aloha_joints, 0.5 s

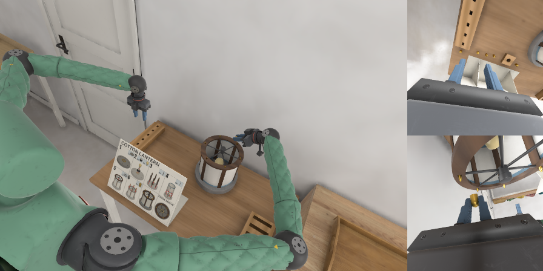R joints 67 54 -68 87 118 -61 121, 888 -286 1067, 15 75 -64, -98 20 1, 17. L joints 97 51 -101 115 -89 83 68, 703 214 1082, 0 0 -100, 9 -100 0, 44. Torso joints 768. Base. Camera 2 -463 1981, 63 26 -73, 49 -86 11
[1.688, 0.894, -1.756, 2.008, -1.551, 1.455, 1.195, 0.40, 1.178, 0.945, -1.194, 1.516, 2.058, -1.060, 2.118, 0.15, 0.768, 0.000, 0.000, 0.000]

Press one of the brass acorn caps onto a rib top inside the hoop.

[1.689, 0.895, -1.756, 2.011, -1.551, 1.455, 1.197, 0.40, 1.169, 0.917, -1.211, 1.441, 2.070, -1.057, 2.056, 0.00, 0.768, 0.000, 0.000, 0.000]
